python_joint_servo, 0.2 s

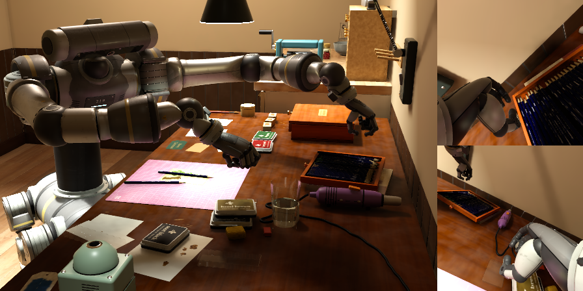R joints 133 7 -84 76 75 -47 37, 788 197 100, -10 32 -94, 76 64 14, 9, tips 14 24 91, 15 55 92, 6 36 63, -9 34 55, -18 33 50. L joints 147 75 -97 67 69 -64 41, 758 636 101, -2 0 -100, -72 -69 2, 6, tips 14 -26 90, 15 -53 91, 5 -37 62, -9 -34 55, -18 -33 50. Torso joints 40. Camera 1783 -490 545, -81 50 -30, 53 85 -1
right.servo_j([2.328, 0.118, -1.461, 1.324, 1.304, -0.823, 0.645])
right.gripper.move(0.009)
right.move_thumb(0.014, 0.024, 0.091)
right.move_index(0.015, 0.055, 0.092)
right.move_middle(0.006, 0.036, 0.063)
right.move_ring(-0.009, 0.034, 0.055)
right.move_little(-0.018, 0.033, 0.050)
left.servo_j([2.567, 1.305, -1.701, 1.172, 1.197, -1.113, 0.709])
left.gripper.move(0.006)
left.move_thumb(0.014, -0.026, 0.090)
left.move_index(0.015, -0.053, 0.091)
left.move_middle(0.005, -0.037, 0.062)
left.move_ring(-0.009, -0.034, 0.055)
left.move_little(-0.018, -0.033, 0.050)
torso.move(0.040)

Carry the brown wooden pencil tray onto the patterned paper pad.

right.move_thumb(0.015, 0.024, 0.091)
right.move_little(-0.018, 0.032, 0.050)
left.servo_j([2.559, 1.403, -1.715, 1.406, 1.028, -1.144, 0.904])
left.gripper.move(0.007)
left.move_thumb(0.014, -0.025, 0.090)
left.move_little(-0.017, -0.033, 0.049)
